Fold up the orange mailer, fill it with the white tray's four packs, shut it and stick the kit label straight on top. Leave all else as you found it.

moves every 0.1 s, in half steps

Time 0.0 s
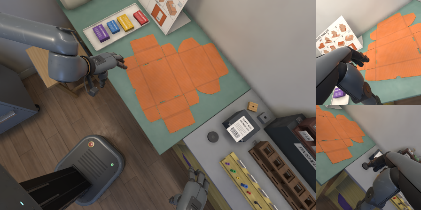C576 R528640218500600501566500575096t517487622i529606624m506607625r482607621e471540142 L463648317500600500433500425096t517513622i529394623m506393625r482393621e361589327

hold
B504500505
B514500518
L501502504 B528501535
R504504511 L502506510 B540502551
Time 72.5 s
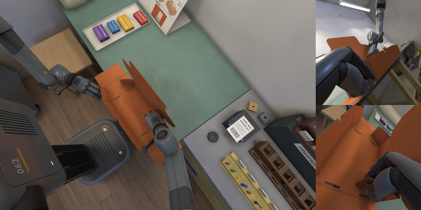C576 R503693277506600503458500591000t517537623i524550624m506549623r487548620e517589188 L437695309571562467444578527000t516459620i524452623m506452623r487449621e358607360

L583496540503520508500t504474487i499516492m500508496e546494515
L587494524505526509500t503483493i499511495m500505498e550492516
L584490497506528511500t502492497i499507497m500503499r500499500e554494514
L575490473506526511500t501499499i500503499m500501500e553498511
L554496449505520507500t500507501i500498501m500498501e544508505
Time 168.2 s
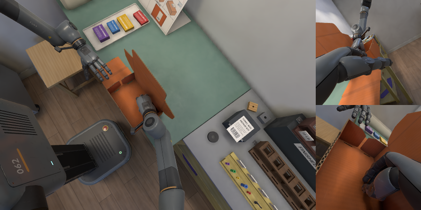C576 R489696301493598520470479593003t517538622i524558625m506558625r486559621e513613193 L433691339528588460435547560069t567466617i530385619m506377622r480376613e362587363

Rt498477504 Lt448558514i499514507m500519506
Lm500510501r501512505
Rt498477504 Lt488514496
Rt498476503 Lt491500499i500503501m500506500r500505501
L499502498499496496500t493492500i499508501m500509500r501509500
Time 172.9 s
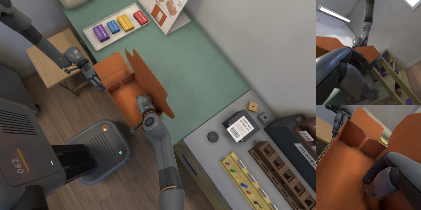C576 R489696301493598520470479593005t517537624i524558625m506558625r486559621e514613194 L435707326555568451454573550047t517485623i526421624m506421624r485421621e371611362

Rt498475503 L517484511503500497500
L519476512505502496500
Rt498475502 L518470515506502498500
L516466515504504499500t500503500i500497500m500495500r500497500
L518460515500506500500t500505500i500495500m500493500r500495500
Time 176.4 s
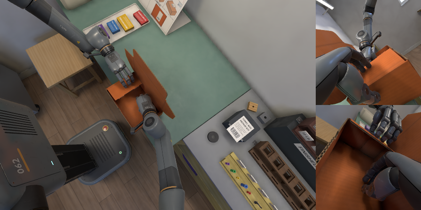C576 R489696301493598520470479593005t517537623i524558625m506558625r486559621e514613194 L468681324532585458448553567060t517492623i527415624m506415625r484415621e384589367

L514516497527498522500t500495500i500503500m500501500
L515518499525500523500t501490500i500506500m500503500
L515522501525500523500t500499500i500500501m500502500
L513524502525500521500t500499500i500501500m500501500r500503500
L511524502521500516500t500495500i500504500m500502500r501507500
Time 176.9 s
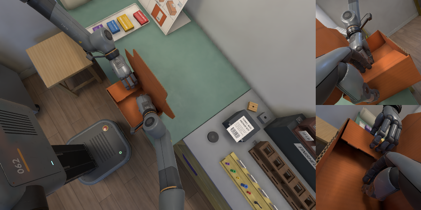C576 R489696301493598520470479593004t517537623i524558625m506558625r486559621e514613194 L470686324514597481440524577054t517487623i527418625m506416624r484417621e392582366

L508524504518500515500
L506526504515500512500t500494500i500504500
L504526505512500510500t500495500i500503500m500503500r500504500
R501534491498500501500 L503528503512500510500t500495499i500503500
L503528503512500510500i500503500m500503500r500503500
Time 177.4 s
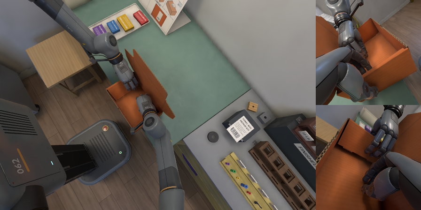C576 R489696301493598520470479593004t517537623i524558625m506558625r486559621e514613194 L470692325504600495439506579041t517479623i526425624m506420625r485425621e401579364

L503524503507500508500t500496499i500503500m500503500r500501500
L503520503504500505500t500495500i500503500m500503500r500501500
Rt498475503 L501514504503500503500t500494500i500503500m500503500r500502500
Lt500493499i500504499m500503499
Lt500492499i500505500m500504500
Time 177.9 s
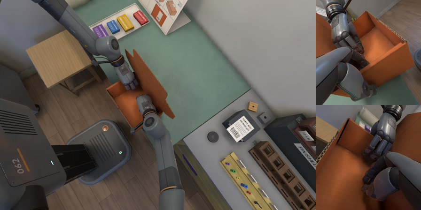C576 R489696301493598520471479593004t517537623i524558625m506558625r486559621e514613194 L470695326500600500439500579032t517475623i526429624m506424624r485428621e404578363

Lt500496499i500503500r500501500
Lt500498500i500501500m500501500
Lt501500500i500499500m500499500
Rt498475504 L506506498499500498500t500498500i500501500m500499500r500501500
L501508497504500488500t501487497i500506499m500503499r500502499
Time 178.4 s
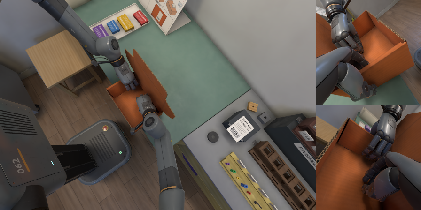C576 R489696301493598520471479593004t517537622i524558625m506558625r486559621e514613194 L470695326500600501438500579031t517475623i526430624m506426624r485429621e404579363

L497510499509500478500t501485497i500507499
Rt498474503 L496512499513500472500t502483496i500507499m500505499r500502500
L496512499515500471500t502483496i500507499
R501534491 L496514501515498471500i499509498m500503500
L497516503514498474500t503482495i499511497m500503499r500502500
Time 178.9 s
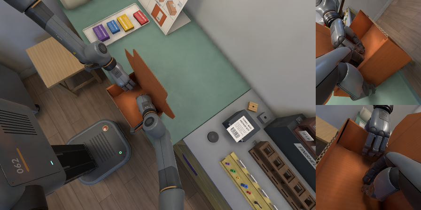C576 R489696301493598520470479593005t517537623i524558625m506558625r486559621e514613194 L469695326525596513438505578024t516472622i525432624m506431623r485431621e382593366

L496516508509500484500m500504499r500503499
Lt504480494i499512497
L501514508i499514497m500504499r500502500
Lt504480494m500504499
L501514508
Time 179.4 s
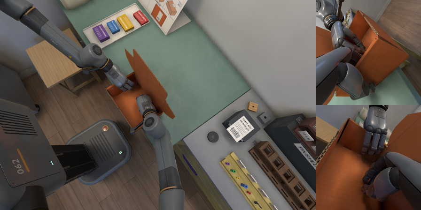C576 R489696301493598520471479593004t517537623i524558625m506558625r486559621e514613194 L468695326532593516439507579022t516470622i525432624m506431624r486433621e375598365

Lt505479493i499516496m500505499r500503499
Rt499474504 Lt505478492i499517495m500506498r500504499
hold
Lt505476491i499517495
hold
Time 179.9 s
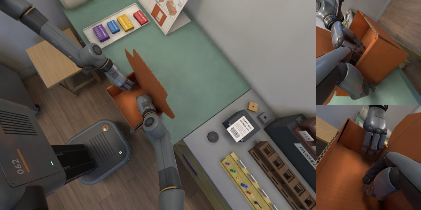C576 R489696301493598520471479593004t517537623i524558625m506558625r486559621e514613194 L468695326532593516439507579019t516468622i525433624m506433623r486434621e375598365

Lt505474490i499518495m500507498r500504499
Lt505474490i499518495m500507498
Rt499474502 Lt506473489i499518494m500507498
Lt506472488m500506498r500503499
hold
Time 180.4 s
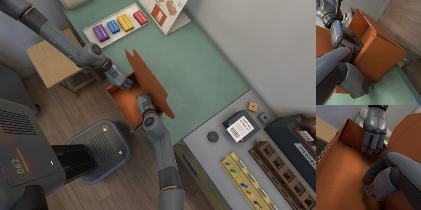C576 R489696301493598520470479593007t517535623i524558625m506558625r486559621e514613194 L468696327532593517438507578005t517461620i525442622m506439622r486437620e375598365

Lt506475489i499513496m500505499r500504499
Rt500478503 Lt506475489i499515495
Lt506473488i499516494m500507498
Rt500479503 Lt506473487i499517493r500504499
hold
Rt499480504 Lr500504499
Li499516493
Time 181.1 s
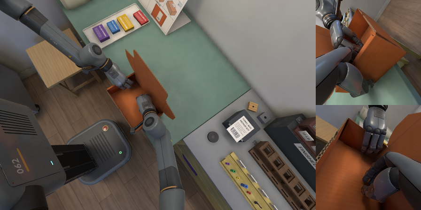C576 R489696301494598520470479593007t517535623i524558625m506558625r486559621e514612194 L468696327532593517439507579004t516461621i525442623m506440622r486438620e375598365

Rt499481504
L504512501499500498500t506477490i499513495m500505498
L504514499502500493500t505483494i499509497m500503499r500503499
Rt499481502 L503516497504500488500t505487496i500507498m500502499
L503518497508498482500t505489497i500506499m500501500r500502499
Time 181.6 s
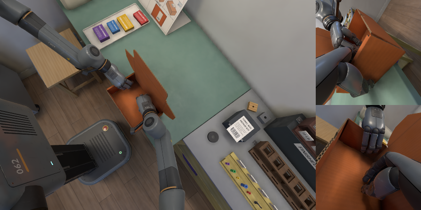C576 R489696301494598520470479593006t517536624i524558625m506558625r486559621e514612194 L468696327538590520439509579005t516462622i524443623m506440623r486438620e370603364

L501522497510498480500t502488496i500505498m500499500r500501500
Rt499481502 L501524497509500478500t502489497i500504499
L501526497508500480500t503490497i500503499m500499500r500501500
L504526499507498485500t504491497
Rt500482503 L503526501505498490500i500502499
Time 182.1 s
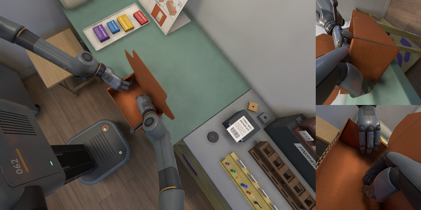C576 R489696301494598520470479593006t517535623i524558625m506558625r486559621e514612194 L468696327552581527439514578006t514463622i524443623m506439623r486438621e356618355

Lt504491498
hold
Lt503492498i500502500
hold
Rt500482504 L504520499500502500500t504484494i499506498m500502499r500502499
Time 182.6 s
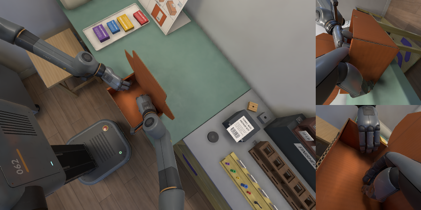C576 R489696300494598520470479593006t517536623i524558625m506558625r486559621e514612194 L468696327551582527438514577006t514463621i524443623m506439623r486437621e355619355

Rt500483504 L502510499493504509500t506473487i499513494m500505498r500504499
R500526494 L503506501490502512500t508469485i499516493m500507498
R500512494 L503506501t508469485i499517493m500507498r500505499
R495486493 L500506500496500501500
R493450492 Li499518492m500507497
